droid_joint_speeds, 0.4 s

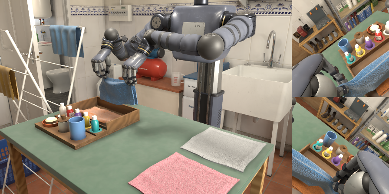R joints 8 55 -1 130 52 -83 31, 448 -295 219, -1 11 -99, 100 10 0, 0, tips 16 35 123, 21 47 125, 4 49 123, -12 47 121, -28 49 109. L joints 79 5 -89 107 42 -91 96, 450 -122 218, -2 -11 -99, -99 11 0, 3, tips 17 -33 124, 21 -50 126, 8 -52 126, -13 -47 122, -28 -49 110. Torso joints 810. Base. Camera 1237 634 507, -73 -61 -32, -64 77 -1

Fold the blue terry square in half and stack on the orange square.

[-0.57, 0.13, 0.64, -0.10, 0.29, 0.21, -0.37, 1.00, 0.000, 0.000, 0.000, 0.000, 0.000, 0.000, 0.000, 0.000, 0.000, 0.000, 0.000, 0.000, 0.000, 0.000, 0.000, -0.02, -0.39, 0.00, -0.31, -0.02, -0.05, 0.02, 1.00, 0.000, 0.000, 0.000, 0.000, 0.000, 0.000, 0.000, 0.000, 0.000, 0.000, 0.000, 0.000, 0.000, 0.000, 0.000, -0.001, 0.000, 0.000, 0.000]
